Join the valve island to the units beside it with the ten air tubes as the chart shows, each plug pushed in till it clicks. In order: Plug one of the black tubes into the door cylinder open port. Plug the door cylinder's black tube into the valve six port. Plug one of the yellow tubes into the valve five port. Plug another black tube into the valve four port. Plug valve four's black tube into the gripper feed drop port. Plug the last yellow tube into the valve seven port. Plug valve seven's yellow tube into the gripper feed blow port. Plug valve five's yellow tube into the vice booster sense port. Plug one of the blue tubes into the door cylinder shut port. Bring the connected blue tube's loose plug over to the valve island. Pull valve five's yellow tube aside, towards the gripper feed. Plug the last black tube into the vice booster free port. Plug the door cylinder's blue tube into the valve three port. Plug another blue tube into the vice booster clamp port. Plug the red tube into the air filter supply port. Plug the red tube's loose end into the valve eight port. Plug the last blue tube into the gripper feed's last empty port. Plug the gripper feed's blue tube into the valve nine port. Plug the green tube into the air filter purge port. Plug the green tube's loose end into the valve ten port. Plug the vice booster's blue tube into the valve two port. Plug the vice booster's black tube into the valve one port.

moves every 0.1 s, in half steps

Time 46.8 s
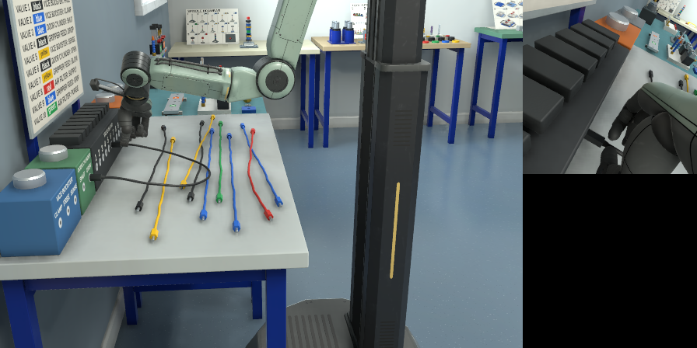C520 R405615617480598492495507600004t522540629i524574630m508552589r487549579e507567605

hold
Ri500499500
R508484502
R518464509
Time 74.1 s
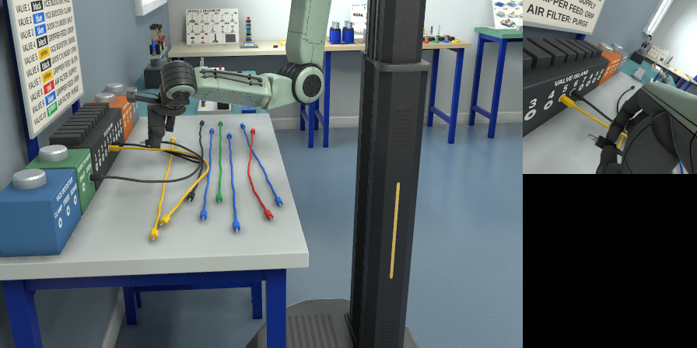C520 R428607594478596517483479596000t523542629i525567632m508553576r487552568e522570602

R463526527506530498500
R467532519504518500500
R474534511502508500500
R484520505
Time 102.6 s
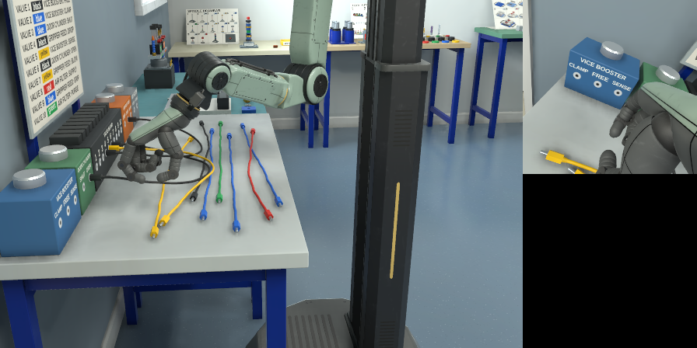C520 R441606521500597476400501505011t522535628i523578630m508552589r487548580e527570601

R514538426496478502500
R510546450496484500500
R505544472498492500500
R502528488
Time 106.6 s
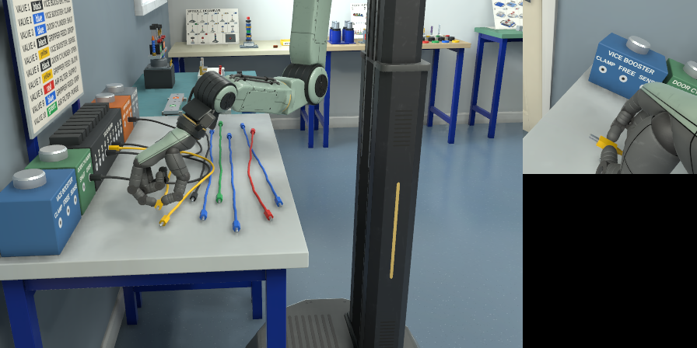C520 R446615511501597474400501497000t523542628i525568631m508553579r487551571e526570600

R525480597502534494500t501511495i502489494
R525482601502538494500t501512494i502488493
R525488601502538494500t501513494i502487493
R525492603502536494500m500500501
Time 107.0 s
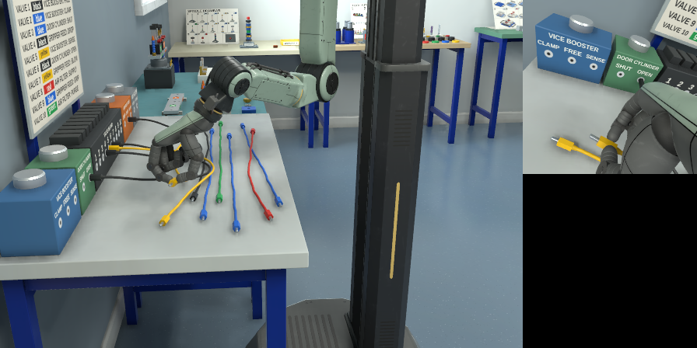C520 R452611535498597474404505527000t522542629i524568631m508553577r486551569e535571611

R523492605500536494500t501514493i503486492r500500501
R517492605500538494500
R511492604502538494500t502515492i503485491
R493494598502538494500i503484490
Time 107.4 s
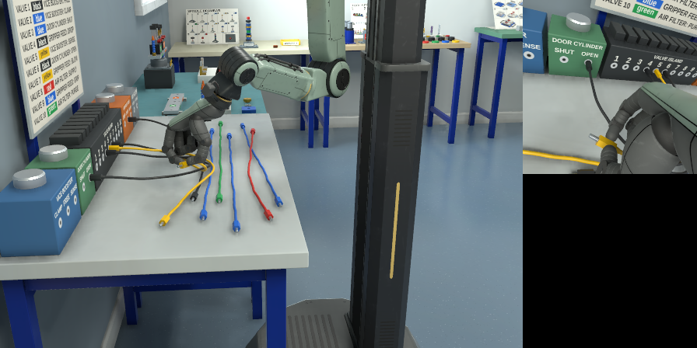C520 R454609558495597474415509552000t523542629i527568631m508553578r486551570e543570620

R477494591500538494500
R467494591500538494500t501516492i501484490
R463494597500538496500t502517491i504483489r500500499
R467496603498538496500
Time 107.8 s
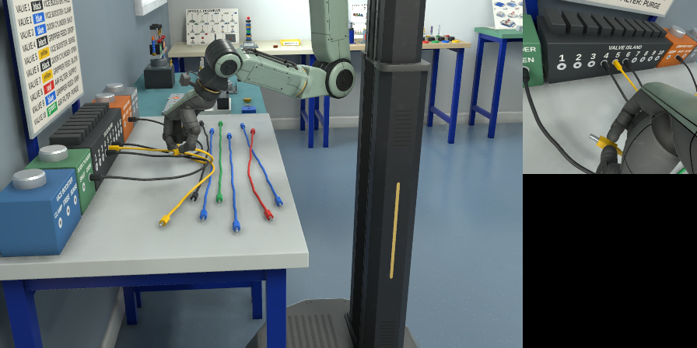C520 R447607578492596474434514573000t523542629i524568631m508553578r486551569e546570618

R470496605498538496500t502518490i504482488m500500499
R467496603500538496500
R459496597500538496500t502519490i504481488r500501499
R451498592500538498500t502520489i504481487m500500499
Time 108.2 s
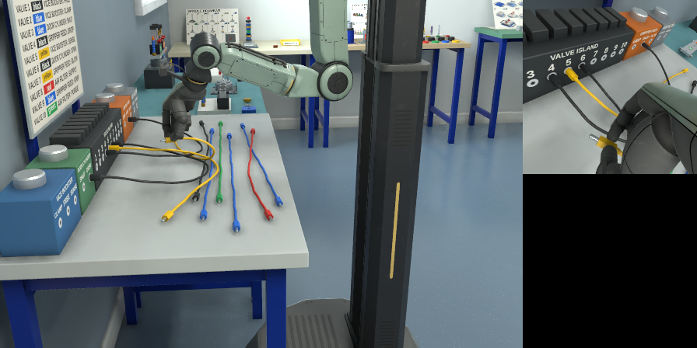C520 R439606600488596474457518588000t523542629i525568631m508553577r486551568e544570613

R443498590498538498500
R439502588498538498500
R437506586498538498500
R439516576498536498500
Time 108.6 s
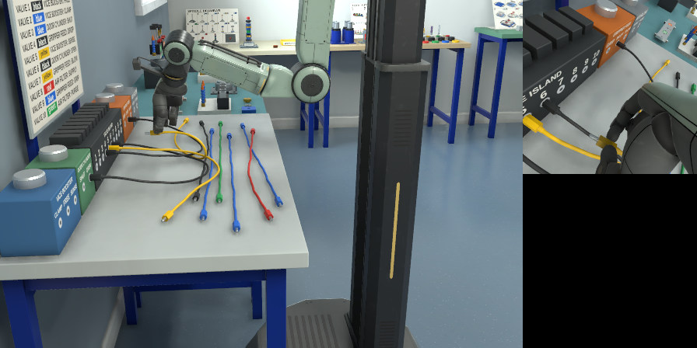C520 R426607619483595475483522596000t523542629i525568631m508553576r486552568e530571610

R444526560498530498500
R453534540500520500500
R465534523
R482522509
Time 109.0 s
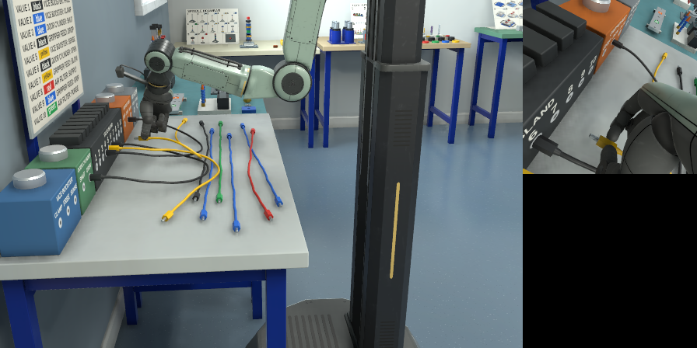C520 R417614626481595476495523597000t523542629i525568631m508553576r486552568e519570610

hold
Rt501518490i503482488m500501499r500500499
R500500500t501514493i502485491m500501498
Rt500509495i501489493r500501498
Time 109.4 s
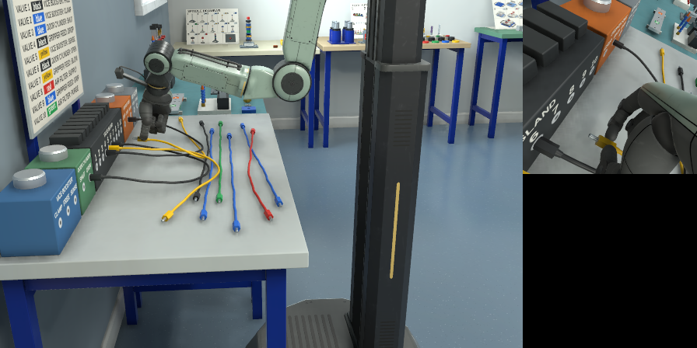C520 R417615626480595477495523597000t523542629i527568631m508554575r486552567e519570610

Rt500509496i499490494
Rr500501500
Rt502511495i501489494m500500501r500499501
Rt502510495i502491495
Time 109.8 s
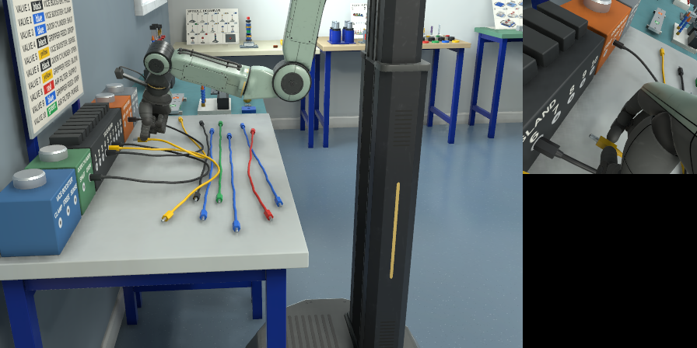C520 R417615626480595477495523597001t522541629i524567631m508554575r486552567e518570610

hold
hold
hold
hold
hold
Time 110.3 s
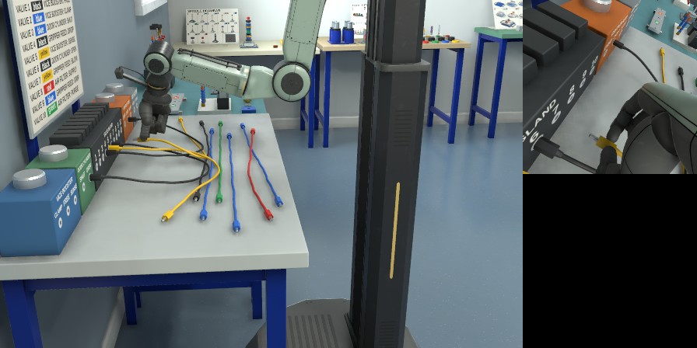C520 R417615626480595477495523597001t523541629i525568631m508554575r486552567e518570610

hold
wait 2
R476500501500496500500
R452502502500492500500
R446502502500490500500t501511495i502490494
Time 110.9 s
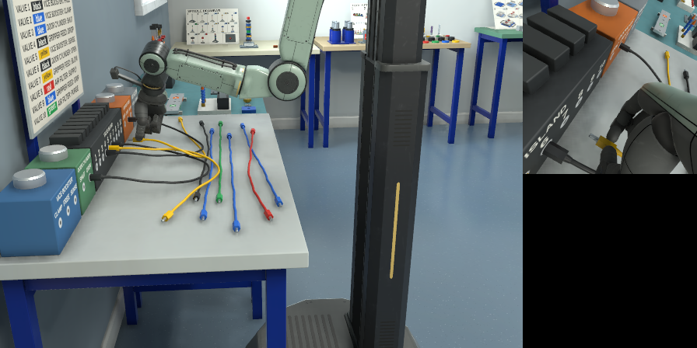C520 R412615627481595476492523597001t523541629i525568631m508554575r486552567e514569610

R456500501500490502500t501513494i502488493
R478498499t501515492i502486491
R494498500t502517491i503484490
Rt502516491i502485490
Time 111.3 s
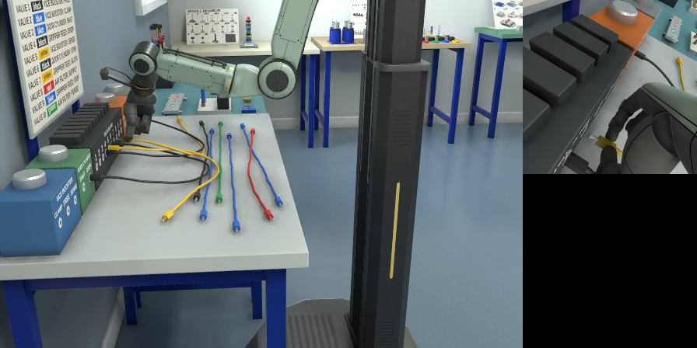C520 R406615626481595475488523597000t523542629i526568631m508554575r486552567e509568610

Rt502512494i501489493m500500499r500501499
Rt502510495i502491494
hold
Rm500500501r500500501
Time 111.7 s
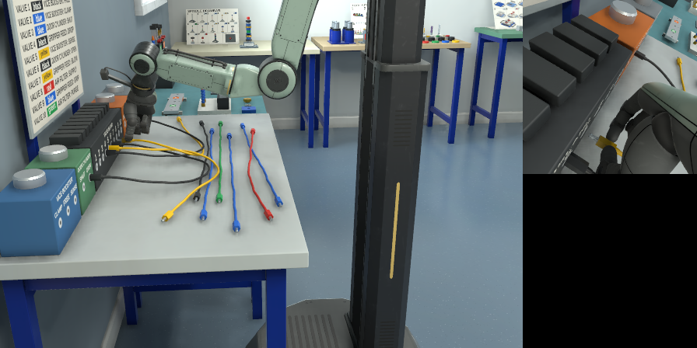C520 R406615627481595475488523597000t523542629i525568631m508554575r486553566e510568611

hold
hold
hold
hold
hold
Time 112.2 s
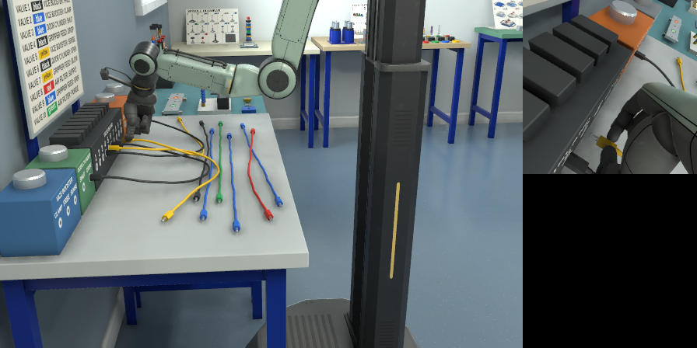C520 R406615627481595475488523597001t523542629i525568631m508554576r486552567e510568610

hold
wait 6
R496500500
R490500500
R486500500
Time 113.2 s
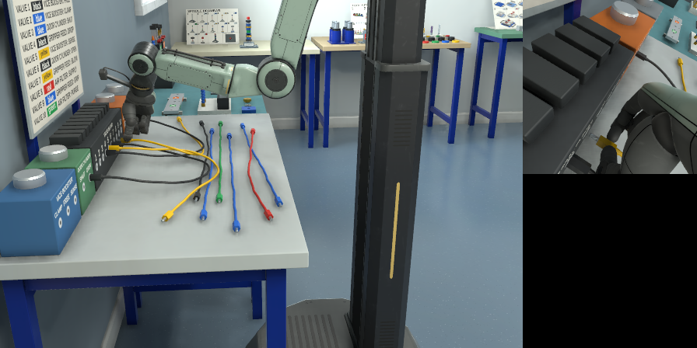C520 R404615626481595475488523597001t523541629i525568631m508554576r486552567e509568610

R486500500
R488498500
R488498500
Rt501511495i502490495
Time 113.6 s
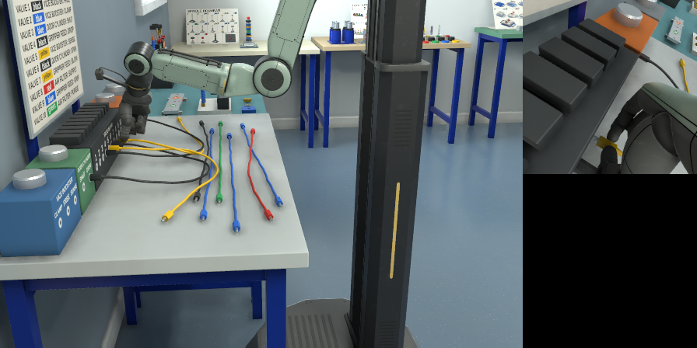C520 R402615626481595475488523597001t522542629i525568631m508554576r486552567e506567610

R494500500t502513493i502488493
Rt502515492i503486492
Rt503517491i503484491
Rt503518490i503482489
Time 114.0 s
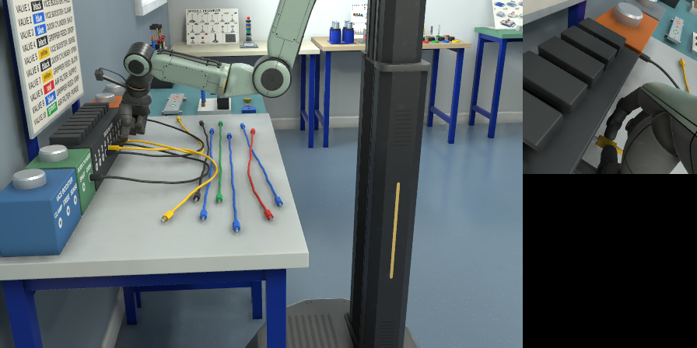C520 R402616627481595475488523597000t522542629i528568632m508554576r486552567e506567611

Rt503520489i500480486
hold
R496500498
R494500500t503514493i502486492
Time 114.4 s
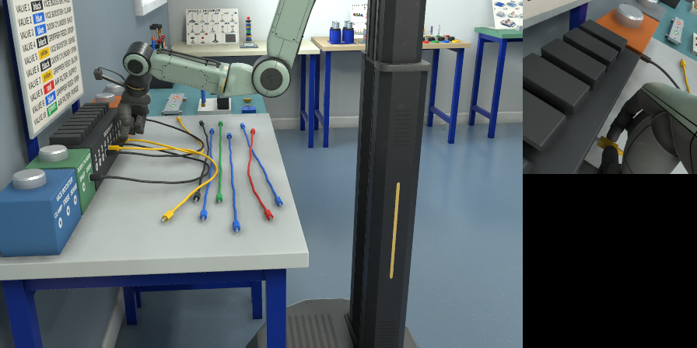C520 R401615626481595475488523597000t521542629i525568631m508554576r486552567e505567610

R494500500t501505498i501495498
Rt501500500i501500500
Rt501499500i501501500
Rt500499500
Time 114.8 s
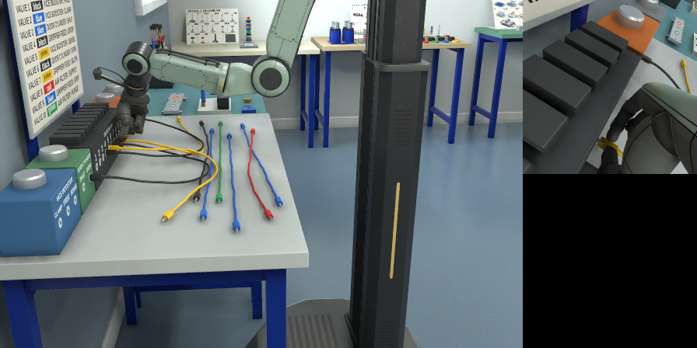C520 R401615626481595475488523597002t521541629i525569632m508554576r486552567e505567610

Rt500499500i500502500
Rt500497500i500503500
Rt501493499i499507499m500499504r500498503
Rm500498508r500499506
